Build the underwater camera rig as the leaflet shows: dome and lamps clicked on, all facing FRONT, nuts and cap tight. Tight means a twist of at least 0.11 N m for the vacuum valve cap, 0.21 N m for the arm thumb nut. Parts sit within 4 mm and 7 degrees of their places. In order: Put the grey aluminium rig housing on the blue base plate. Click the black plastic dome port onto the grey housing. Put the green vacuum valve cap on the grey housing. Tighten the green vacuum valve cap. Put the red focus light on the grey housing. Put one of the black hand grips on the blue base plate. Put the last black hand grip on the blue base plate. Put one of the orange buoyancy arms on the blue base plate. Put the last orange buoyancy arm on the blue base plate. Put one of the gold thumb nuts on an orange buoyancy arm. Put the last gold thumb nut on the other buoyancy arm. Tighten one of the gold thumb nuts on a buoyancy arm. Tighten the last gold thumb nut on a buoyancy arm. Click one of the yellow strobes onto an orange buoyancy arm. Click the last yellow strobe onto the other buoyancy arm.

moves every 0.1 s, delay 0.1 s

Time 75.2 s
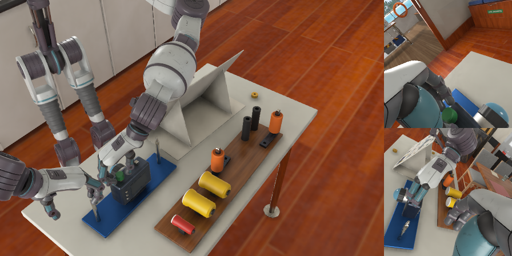C544 R426702390501600500584500554077t522509653i534607655m509606655e317660437 L446730438501600501580498560034t521469653i534415654m509416655e501656554

L499500501499466501500e504521522
L499501501499464500500e494543523
L500499500499462500500e483557522
L500500500499460499500e478554516
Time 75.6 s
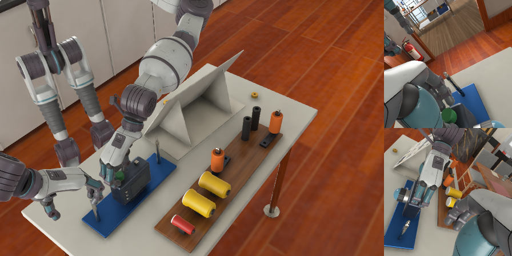C544 R426702390501600500584500554077t522509653i534607655m509606655e317660437 L445730438500600501542499591033t521469653i534415654m509416655e503662563

L501500500499457499500
L500499499499454498500
L500500499500451498500
L499501499500448498500e464527477
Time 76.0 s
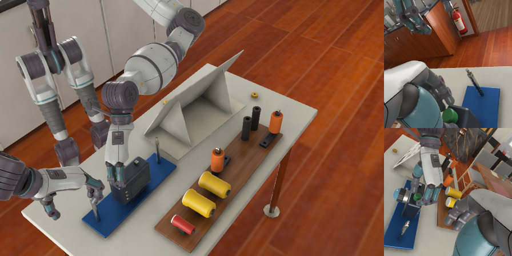C544 R426701390501600499584500554077t522509653i534607655m509606655e317660437 L446730438498600500485499599033t521469653i534415654m509416655e495680567

L499501499500453498500
L499500499500463497500
L499501501501477498500
L500500501501489498500
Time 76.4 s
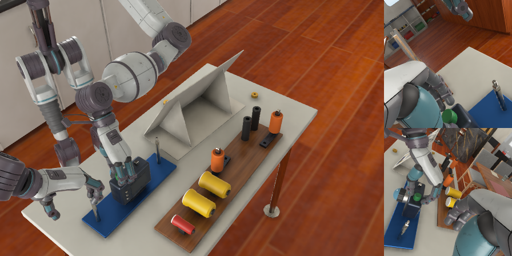C544 R426701390501600499584500554077t522509653i534607655m509606655e317659437 L445730438498600499430499571033t521469653i534415654m509416655e482689559

hold
hold
hold
Lt500498500i500501501m500503500
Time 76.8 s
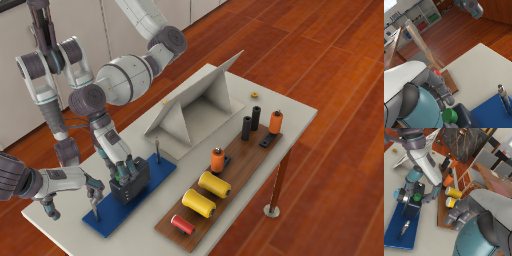C544 R426701390501600499584500554077t522509653i534607655m509606655e317659437 L446730438500600500423500564033t521469653i534415654m509416655e479691557

L500501499500502500500t500495500i500504501m500506500
L500501500500503500500t500495500i500504500
L500501500500503500500t500495500i500507500m500505500
L500500500500502500500t500499500i500502500m500501500
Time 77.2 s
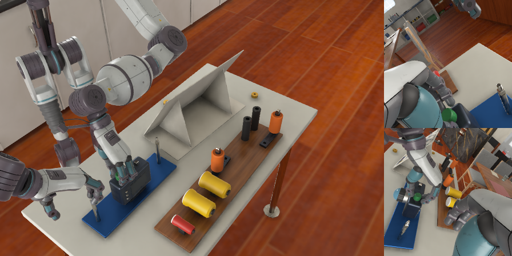C544 R426701390501600499584500554077t522509653i534607655m509606655e317660437 L445730438500600500425500566026t521465653i534418655m509420655e479690557

L500500500500504500500t501491497i499505498m500504498
L500500500500512500500t502481494i499508497m499508496e513493507
L500500500500522500500t502477492i499510496m499510495
L501499500500536500500t502472490i499512496m499513494
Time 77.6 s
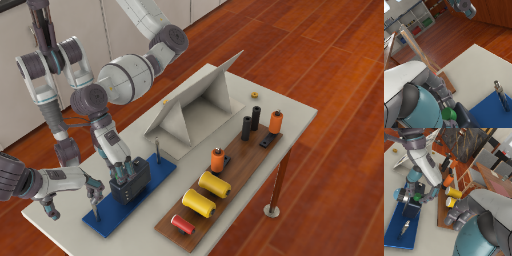C544 R426702390501600500584500554077t522509653i534607655m509606655e317660437 L445731438500600500430500572018t522462652i533423654m509423654e481689558

L501499499500546501500t502470489i498513496m499514494e534477523
L502499499500550501500t502469488i498513496m499515494
L502499499499550501500t501470488
L501499499499546502500t500473490i498511496m500512495
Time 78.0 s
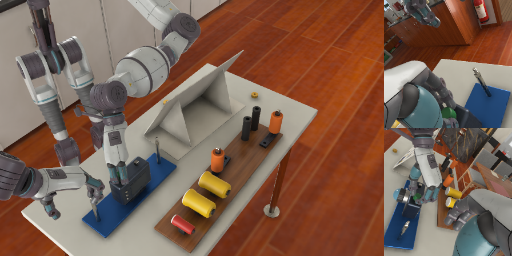C544 R426701390501600499584500554077t522509653i534607655m509606655e317660437 L445731438501600501472499596015t523460652i533425653m508425653e493681565

L501499498499542502500t499476492i498509497m501510496
L501499498500540502500t498480493i498508497m501508496e513469490
L500499498500539501500t497482494i499506498m501507497
L500499498500537501500t497485495i499505498m500506497
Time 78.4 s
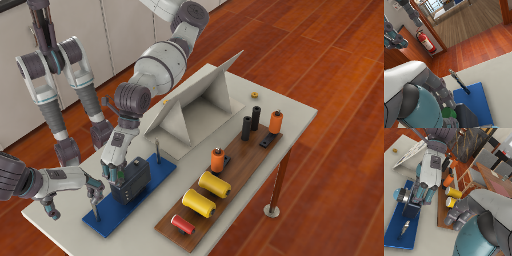C544 R426701390501600499584500554077t522509653i534607655m509606655e317660437 L445731438501600500540499592015t524460652i533425653m508425653e500670565

L500499498500537501500t496487496i499505499m500506498
L500499498501539501500
L499499498501542501500t497485495m500507497
L499500498501546501500t497485495m500507497
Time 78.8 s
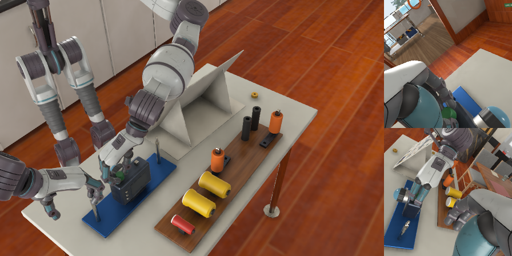C544 R426701390501600499584500554077t522509653i534607655m509606655e317660437 L446731438501600500580499559016t523461652i534425654m508424654e498666558

L499500498501550500500e471488452
L499500499501553500500e467478446
L498499499501553499500
L498499499501546499500
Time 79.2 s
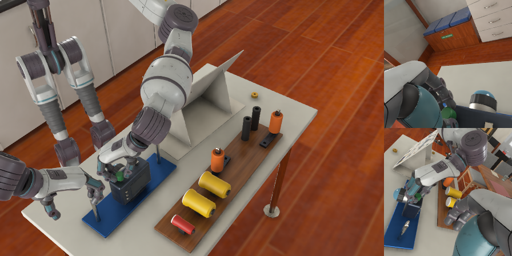C544 R426702390501600499584500554077t522509653i534607655m509606655e317660437 L446731438500600499600500496016t523460652i533425654m508424654e488662541

L498499499501536499500e469485463
L498499499502522499500
L498499499501510499500
L498499500
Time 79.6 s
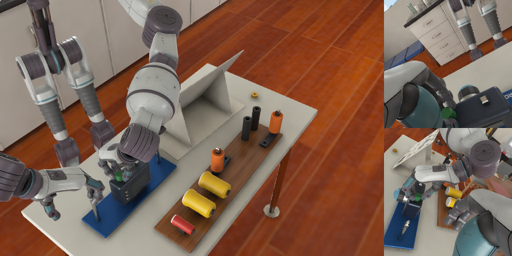C544 R426702390501600500584500554077t522509653i534607655m509606655e317660437 L446731438500600500585500448016t523461652i533425654m509424654e477656527

hold
hold
L498499500501499500500t498490497i499504499m500505498
Lt499498500i500501500m500501500
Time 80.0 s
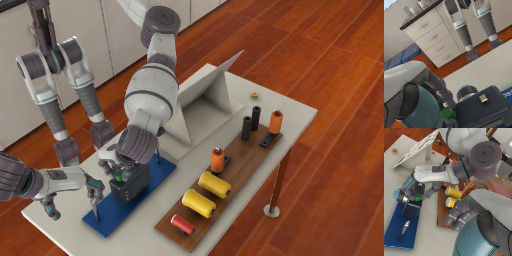C544 R426702390501600499584500554077t522509653i534607655m509606655e317660437 L446731438500600500584500446016t523461652i533425654m509424654e476656526

L498499500500498500500t500501500i500499500m500499500
L498499500500496500500
L499500500500488500500t500500499i500498500m500499500
L499500500500478500500m500499500
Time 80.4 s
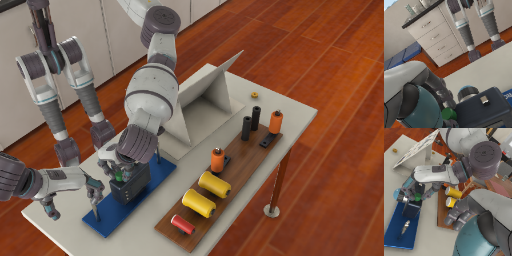C544 R426701390501600499584500554077t522509653i534607655m509606655e317660437 L446730438500600500586500449020t523463653i534424654m509423654e476656527

L500500500499464500500t500502500i500496500m500496500e531511534
L500500500499453500500t500504500i500493500m500493500
L501500501499447501500t500505500
L501499502499447501500e537510552
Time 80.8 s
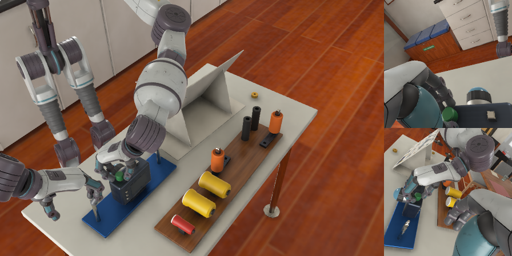C544 R426702390501600500584500554077t522509653i534607655m509606655e317660437 L445731437502600501600498491026t522466653i534420654m509420654e486660538

L500499501498452501500t499501501
L500498500498457501500
L499500500498460501500m501499501
L499501501498461501500e511512529
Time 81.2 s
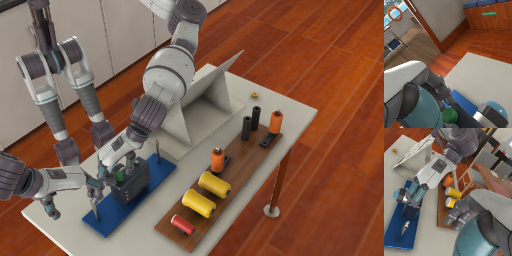C544 R426701390501600499584500554077t522509653i534607655m509606655e317659437 L446730438501600501587498550033t522470653i534416654m509416654e498662555

L498500501498462501500e499532528
L498500501498461501500e484553526
L500500500499459500500e474559522
L501500500499457499500
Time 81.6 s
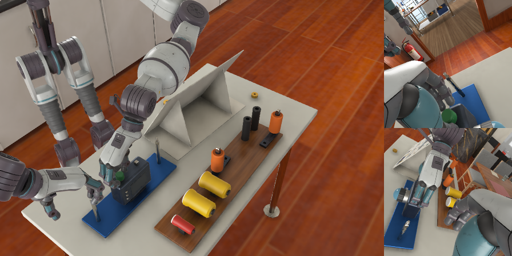C544 R426702390501600500584500554077t522509653i534607655m509606655e317660437 L445730438499600501542499591033t521469654i534416654m510415655e499673565

L501500499500454498500
L500500499500451498500
L499501499500448498500
L499500500500448498500
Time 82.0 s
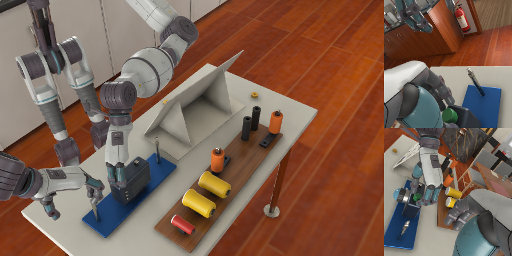C544 R426701390501600499584500554077t522509653i534607655m509606655e317659437 L446730438498600501481499598033t521469654i534416654m510415655e488689568

L499500500500455497500
L499500500500466497500e476506476
L499501500501481497500
L501499499501492498500
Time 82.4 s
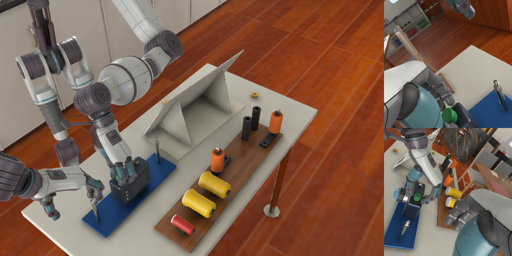C544 R426701390501600499584500554077t522509653i534607655m509606655e317660437 L445731438498600500428499569033t521469654i534416654m510415655e474697560

hold
hold
hold
L500501500500501500500t500496500i500501501m500504500
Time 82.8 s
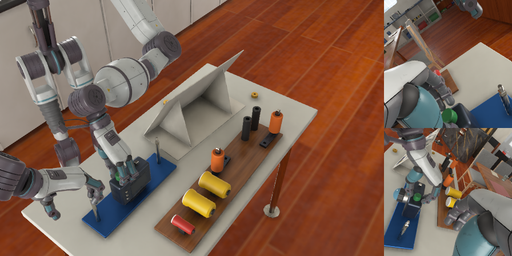C544 R426701390501600499584500554077t522509653i534607655m509606655e317660437 L445730438500600500423500564033t521469654i534416654m510415655e473697558

L500501500500502500500t500494500i500503501m500506500
L500501501500503500500t500494500i500504501m500506500
L500500500500503500500t500495500i500506500m500505500
L500500500500503500500t500496499i500503499m499502499
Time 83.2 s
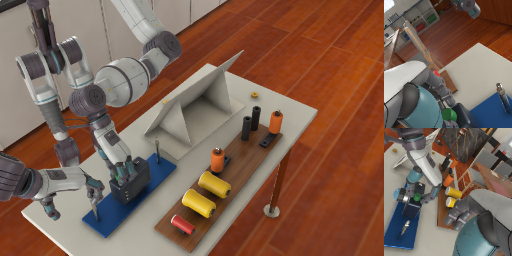C544 R426701390501600500584500554077t522509653i534607655m509606655e317660437 L445730438500600500425500566024t522464654i534419655m510421655e474697558

L500500500500504500500t501488496i499505498m499505497
L500500500500512500500t502480493i499507497m499508496e513494508
L501500500500522500500i499507498
L502499499500536500500t502477492i499509497m500511495
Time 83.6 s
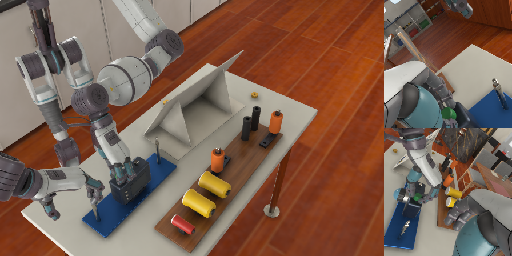C544 R426701390501600500584500554077t522509653i534607655m509606655e317660437 L445731438501600501433500574017t523460653i533424653m509423654e476696560

L501499499500546501500t501474490i498510497m500513495e536478522
L501499499499550501500t501473490
L501499499499549502500
L501499499500547502500t500474491
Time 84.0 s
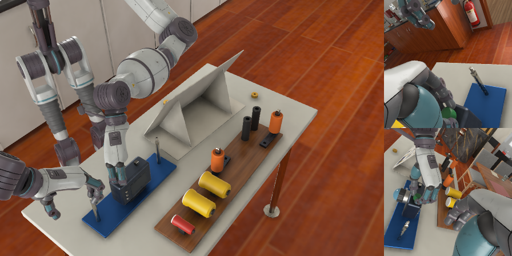C544 R426701390501600499584500554077t522509653i534607655m509606655e317660437 L445731438502600501489500599016t523460652i533425653m509423653e489688567

L501499498500544502500t500476492i499508497m499511496
L500499498500541502500t499479493i499507498m499510497
L500499498500540502500t499480494i499506498m499509497e510473484
L500499498500540502500t499482494m500508497
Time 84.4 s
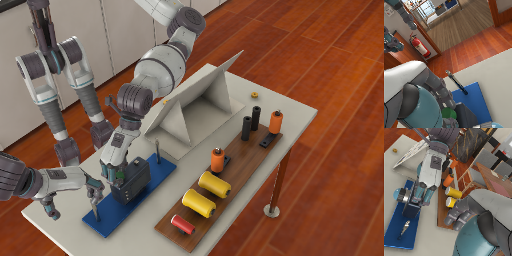C544 R426701390501600499584500554077t522509653i534607655m509606655e317660437 L445731438502600500547499588016t523461653i533425653m508424654e496677567

L500499498501541501500t499483495i499505499m500507498
L500500498501542501500t498484495i499504499
L500500498501545501500
L499500498501548500500t498485495m500506497
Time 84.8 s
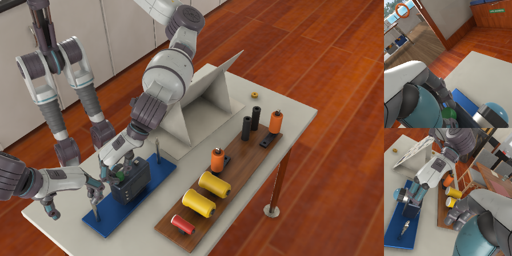C544 R426701390501600499584500554077t522509653i534607655m509606655e317660437 L446731438501600500583499555016t523460653i533424654m508423654e495671557

L499500498501552500500t498486496e472478447
L498500499501553500500t498487496i500504499m500506498
L498499498502551499500t498485496e463474446
L498499499502542499500t498483495i499506498m500508497
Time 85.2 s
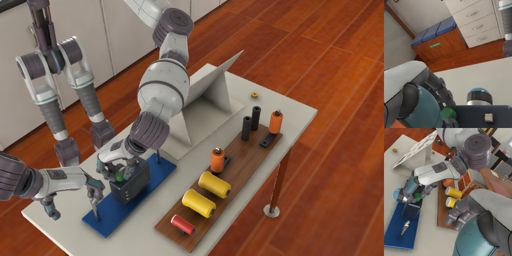C544 R426701390501600499584500554077t522509653i534607655m509606655e317660437 L446731438499600499598500480017t522461653i533425654m508423654e485665539

L498499499501531499500t498483495i499505498
L498499500501517499500t498485495m500507497
Li499504499m500506498
Lt498486496
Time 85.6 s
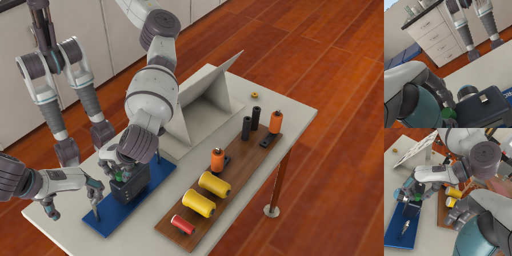C544 R426702390501600500584500554077t522509653i534607655m509606655e317660437 L446731438500600500584500446016t522461653i533425653m509423654e476660527

Lt498485495
hold
Lt499493498i500502499m500503499
L498499500500499500500t501500500i500499500m500501500
L498499500500498500500t500501500m500499500
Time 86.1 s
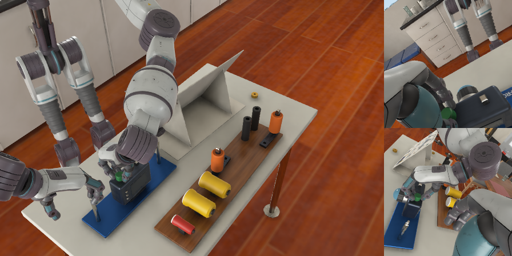C544 R426701390501600499584500554077t522509653i534607655m509606655e317660437 L446731438500600500584500446017t522461653i533425654m509423654e475659527

L498500500500498500500i500499500m500499500
L499500500500492500500t499500500i500499500m500498500
L499500500500482500500t499500500i500498500m500498500
L500500500500469500500t499504499i500494500m500495500e524509527
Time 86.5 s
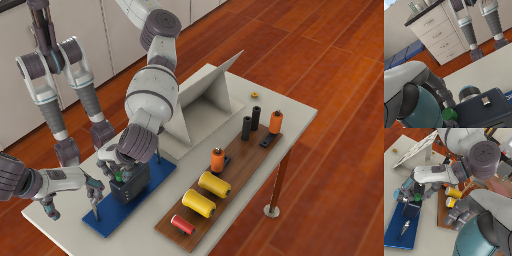C544 R426701390501600500584500554077t522509653i534607655m509606655e317660437 L445731438500600500589500454022t522464653i533423654m509421654e476660528

L501500500499457500500t499505499i500494500m500495500
L501500501499450500500t500505499
L501500502499447501500t500502500i500497501m500498500e536517553
L500499501498449501500t500500501
